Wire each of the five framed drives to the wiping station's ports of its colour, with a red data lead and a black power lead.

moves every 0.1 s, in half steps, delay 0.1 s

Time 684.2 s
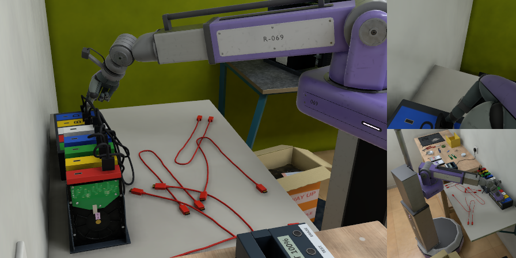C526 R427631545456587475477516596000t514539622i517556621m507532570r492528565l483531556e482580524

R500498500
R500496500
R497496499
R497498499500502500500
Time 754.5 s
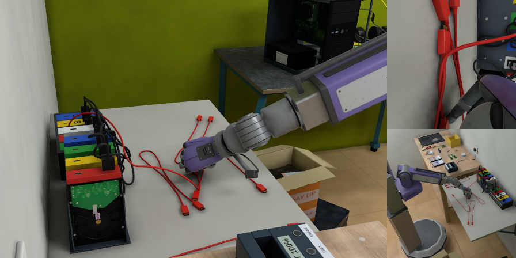C526 R504654497486568572405510472001t516534622i516562622m507537587r491531579l482532570e559603474

hold
R500504500
R500504500500500500500
hold
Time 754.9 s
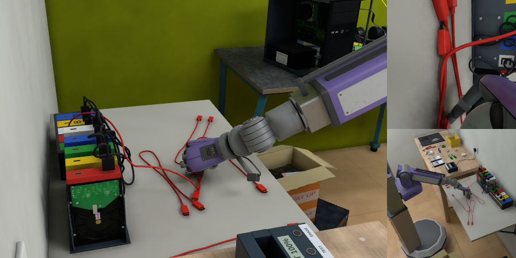C526 R505654497482568571404505472001t515534622i516563622m507537587r491531579l482532570e561604474

Rt500500499
Rt500502499i500497499
R500504500499500498500t501508497i501492498m500499498r500500497l501500499
Rt502513496i502486497m500498496r500499496l501499496
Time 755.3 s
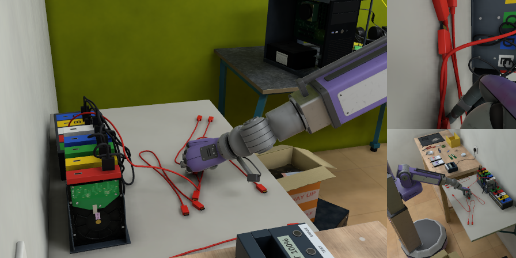C526 R505654497482568571404504472001t515534621i516563622m507537587r491531579l482532570e561604474

Rt502513496i503484496m500498496r500499496l502499496
Rm500498496r500499496l502499496
Rm500498496r500499496l502500496
Ri502484496m500498496r500499496l501499496
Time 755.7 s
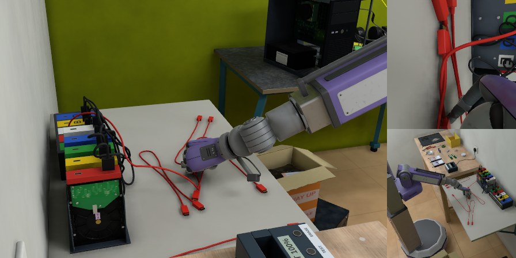C526 R505654497482568571404504472000t515537621i516562622m507535583r491530575l483531566e561604474

R501498502t501512496m500499496r500499496l501499496
R501492502m500499496r500499496l500500497
R499480503t501514495m500499496r500499496
R498470501t501511496i501491498m500499496r500499496l500500498
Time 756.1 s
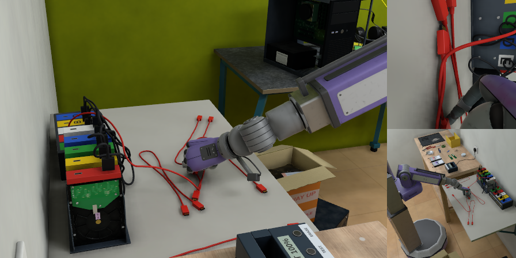C526 R505654497482568571404505472000t515535622i516560622m507533578r492529571l484530561e562604475

R500460500t501507498i501496499m500499496r500499496l500501498
R500458500t501507497m500500497r500500497l500501499
R500468500l500501501
Ri501493499m500501500
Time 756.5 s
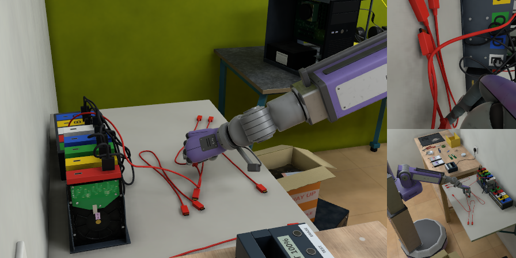C526 R505648497482568571404505472000t515535622i516561622m507532574r492528567l483531558e562598475

hold
hold
hold
hold
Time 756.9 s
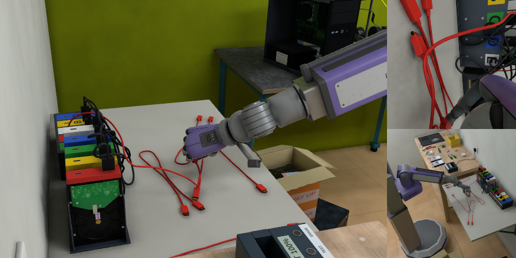C526 R505645497483568571404505472000t515535621i516561622m507533573r492528567l483531558e562596475

R490470502488500497500t501511496i501490497m500500501r500501499l501500502
R479438503471500496500t502516494i502485495m500500499r500501498l501500501
R469408504455502493500i502484495m500500498r500500497l501500500
R463396502442502490500m500500497l500500499
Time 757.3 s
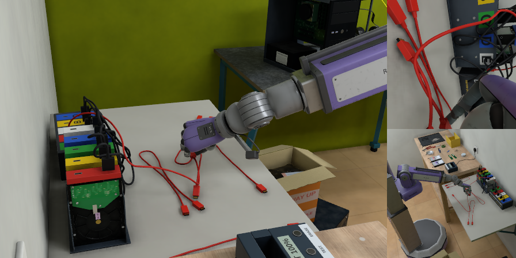C526 R503640497484574565404504471000t515535621i516560622m507533574r492529567l483531559e560590477

R457392498435500489500r500500496
R457396494430498488500t503519492i503481494
R459404488430498488500t504523490i504478492l501500500
R458406482428500488500t504526488i505474490m500500499
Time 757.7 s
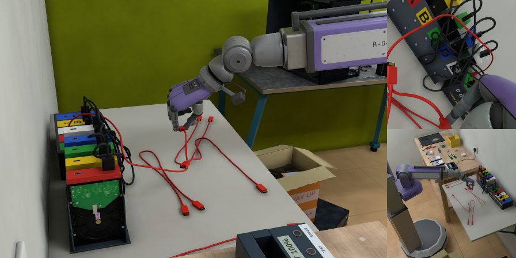C526 R495621496490595530404499471000t515536621i516560622m507533571r492529564l483531557e551569491

R458412476428500488500t504529486i505471488
R454416468428500488500t505532483i506468486
R450424459428500488500t506533482i507467485
R443430449430500487500i506467484
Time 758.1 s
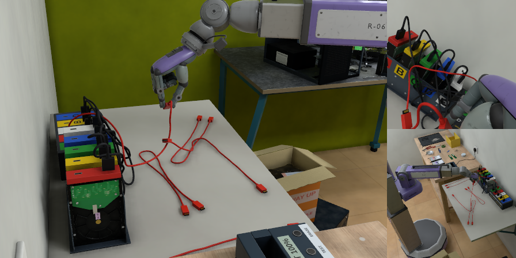C526 R487603490498599483404493473000t514536622i517560622m507533570r492529564l483531557e539556505

R435440438436500486500
R428450428446500488500
R424466419465500492500
R420482414
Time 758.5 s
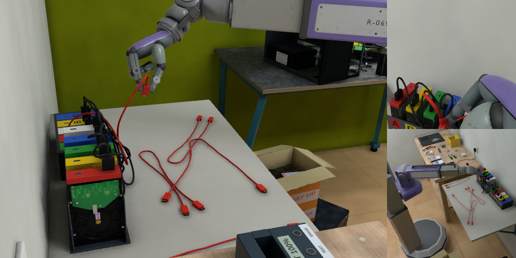C526 R475590477505583445403490476000t515536622i516559622m507533570r492529564l483531557e523553510

R417502417
R411522423498502501500
R409544434
R414560448
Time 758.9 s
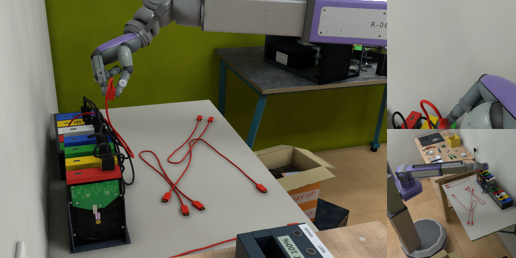C526 R458588462507579439403490476000t515536622i516559622m507533570r492529564l483531557e506554499

R432570463
R454572477
R477568489
R491554495
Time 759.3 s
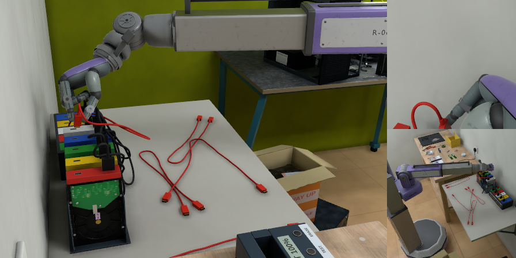C526 R445599454506579439403489477000t515536622i516559622m507533570r492529564l483531557e492565493

R500532500t505527486i505475490l501500500
Rt503519492i502484495m500499499r499500498l500500499
Rt502518493i503484495
hold
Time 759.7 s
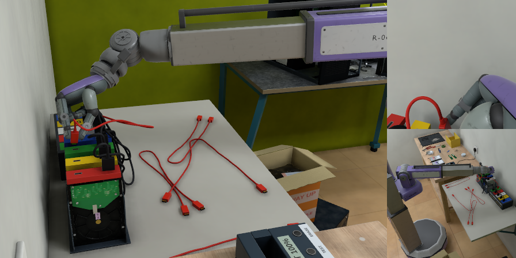C526 R442608453506579439403489477000t515536622i516559622m507533570r492529564l483531557e491571492

Rl501500501
hold
hold
hold
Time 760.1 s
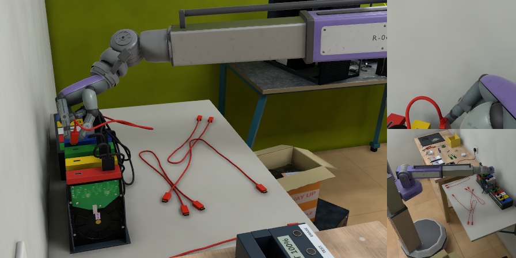C526 R442608453506579439403489477000t515536622i517561622m507532569r492529563l483531556e491571492

hold
R504506500491508495500
R504514500486516493500
R504514500487514495500
R503508501t502521491i502479492m500501501
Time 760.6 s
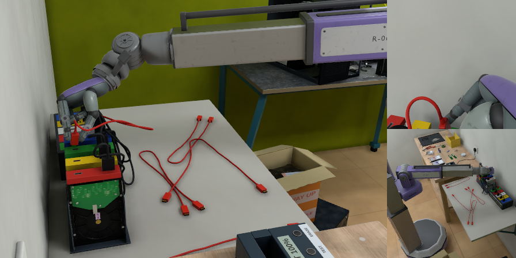C526 R443609453505576435402491482000t515536622i517561622m507532569r492529563l483531556e492573493

R503506501t503524489i503475490
R503506501t502517493i503482494
Rt502519492i503481494
Rt503523490i504477492
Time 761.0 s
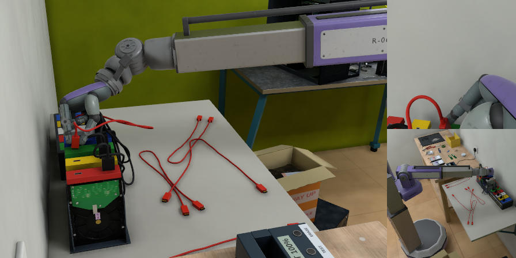C526 R443611453503574433401491485000t515536622i516560622m507533570r492529563l483531556e493575493

Rt503526488i505474490
Rt504529486i506471488
Rt504532483i506468485
Rt504531484i506468486
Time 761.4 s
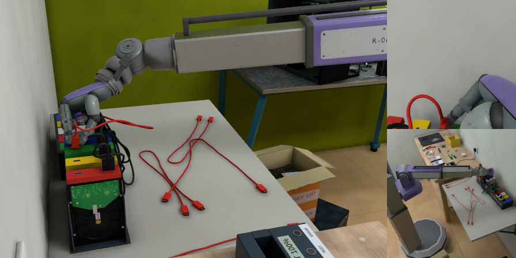C526 R443611453503574433401491485000t515536622i516560622m507533570r492529563l483531556e493575493

Rt503528486i505471488
R503502501507500501500t503526488i504474490
R501502502519502502500t503525489i504475491
R501502502529502504500t503524489i503476491
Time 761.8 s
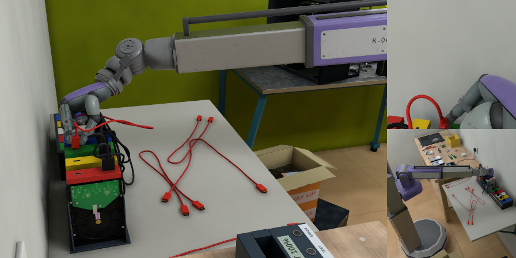C526 R443611453503574433401491485000t515536622i517560622m507533570r492529563l483531556e493575493

R502500499533502504500t503524490i503477492
R503500496534502506500t503524490
R502500495534504506500t502523490i502478492
R503502496529502504500
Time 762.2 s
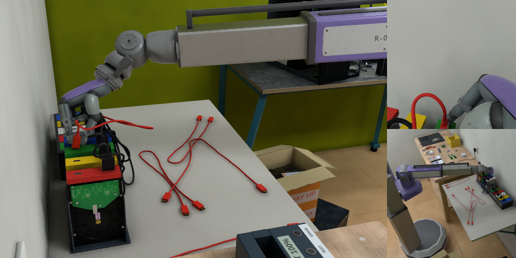C526 R443611454500586449402491485000t515535623i518558622m507533570r492529563l483531556e495570487

hold
R501504497i498481493
hold
hold
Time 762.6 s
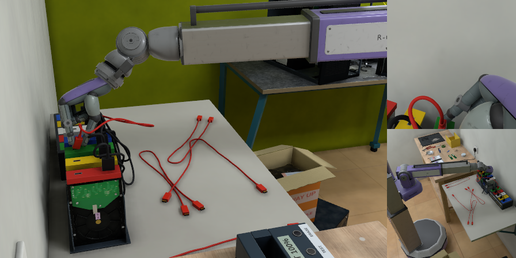C526 R443611453498592460401491485000t516534623i521557622m507533570r492529563l483531556e496567482

hold
hold
R496506502502498499500t505535483i505471486m500500501r500501500l501500502
R492506502502494499500t506542475i507463478
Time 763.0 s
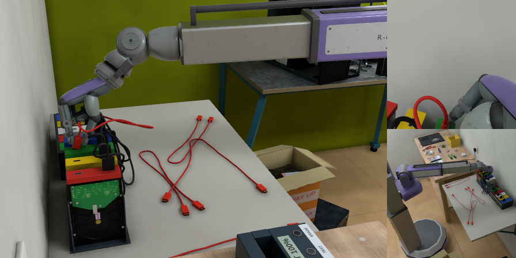C526 R443611453498592460402491485000t514533623i517557621m507533570r492529563l483531556e496567482

R492506502503494496500t506543475i507462478
R494506501505498491500t506544474m500500499r500500499
R496508500505502487500l501500500
R496508502506504484500
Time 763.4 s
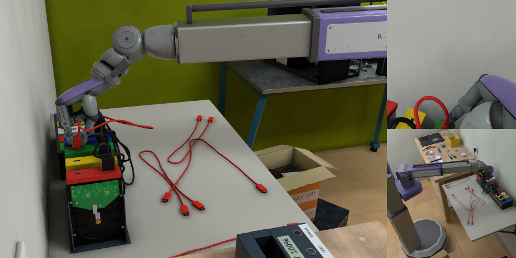C526 R442611453502592461402494482000t513533623i517555621m507533571r492529564l483531557e493566482

R496508502505504487500
R496508502505500491500
R498508501503494496500
R498510501502490499500
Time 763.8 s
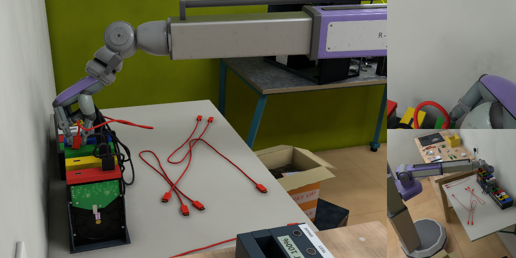C526 R442611453509593463401503484000t512533623i518555621m507533570r492529564l483531556e490564481

R498510501500490500500
R496510502501492502500
R498510501501498502500
R498510501501504502500
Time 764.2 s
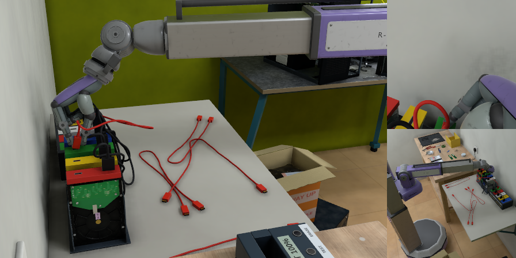C526 R442611453511593464402503479000t512532623i518555621m507533570r492529564l483531556e488564482

hold
R498510501501502502500
hold
Rt507545473i506466480
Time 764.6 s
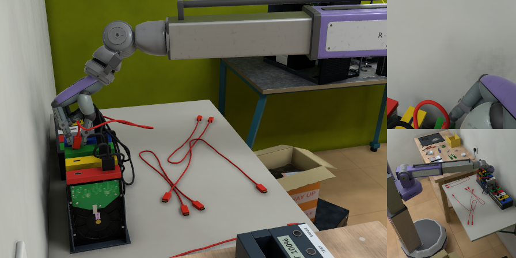C526 R442611453509593463402502481000t512532623i518554621m507533570r492529564l483531556e489564481

hold
R498508501
R500506500502502499500
R501504502502506499500
R501504502500512500500
